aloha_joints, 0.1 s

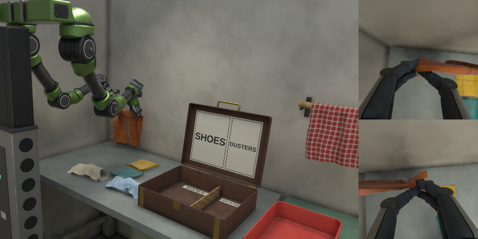R joints -17 32 77 32 -77 99, 716 12 1071, 41 -1 -91, 0 -100 1, 0, tips 0 -4 144, 12 4 147, -12 2 145. L joints 6 28 83 42 -91 84, 716 206 1069, 41 0 -91, 0 -100 0, 0, tips 0 6 144, 12 -7 146, -12 -10 145. Torso joints 757. Base. Camera -780 -1379 1532, 80 56 -23, 58 -81 5
[0.100, 0.490, 1.452, 0.733, -1.590, 1.469, 0.00, 0.000, 0.006, 0.144, 0.012, -0.007, 0.146, -0.012, -0.010, 0.145, -0.292, 0.554, 1.352, 0.564, -1.343, 1.735, 0.00, 0.000, -0.004, 0.144, 0.012, 0.004, 0.147, -0.012, 0.002, 0.145, 0.757, 0.000, 0.000, 0.000]

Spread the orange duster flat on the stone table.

[0.107, 0.479, 1.464, 0.746, -1.600, 1.464, 0.00, 0.000, 0.002, 0.143, 0.012, -0.002, 0.144, -0.012, -0.009, 0.145, -0.292, 0.542, 1.363, 0.570, -1.339, 1.747, 0.00, 0.000, 0.006, 0.139, 0.012, -0.007, 0.142, -0.012, -0.005, 0.143, 0.757, 0.000, 0.000, 0.000]
